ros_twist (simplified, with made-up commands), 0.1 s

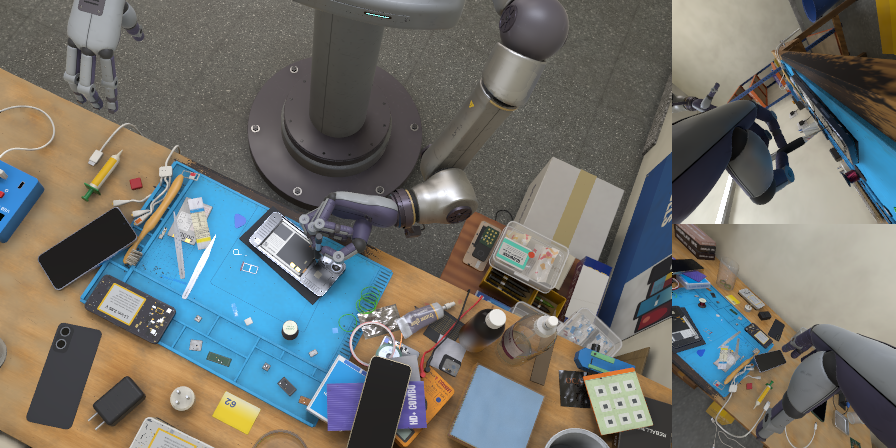R 562 -234 276, 0 0 -100, 100 0 0, 106, tips 16 -12 136, 28 115 137, 5 116 138, -18 116 134. L 691 107 89, 92 -38 -6, 38 92 -4, 0, tips 18 -40 113, 24 -60 114, 5 -32 78, -11 -28 71. Camera 1059 178 1154, -37 -4 -93, -28 96 7

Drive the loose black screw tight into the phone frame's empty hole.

right_twist: {linear: {x: 0.000, y: 0.000, z: 0.000}, angular: {x: 0.00, y: 0.00, z: 0.00}}
right_gripper: {position: 0.106}
right_thumb: {thumb_x: 0.000, thumb_y: 0.000, thumb_z: 0.000}
right_index: {index_x: 0.000, index_y: 0.000, index_z: 0.000}
right_middle: {middle_x: 0.000, middle_y: 0.000, middle_z: 0.000}
right_ring: {ring_x: 0.000, ring_y: 0.000, ring_z: 0.000}
left_twist: {linear: {x: 0.000, y: 0.000, z: 0.000}, angular: {x: 0.00, y: 0.00, z: -0.16}}
left_gripper: {position: 0.001}
left_thumb: {thumb_x: 0.000, thumb_y: 0.000, thumb_z: 0.000}
left_index: {index_x: 0.000, index_y: 0.000, index_z: 0.000}
left_middle: {middle_x: 0.000, middle_y: 0.000, middle_z: 0.000}
left_ring: {ring_x: 0.000, ring_y: 0.000, ring_z: 0.000}
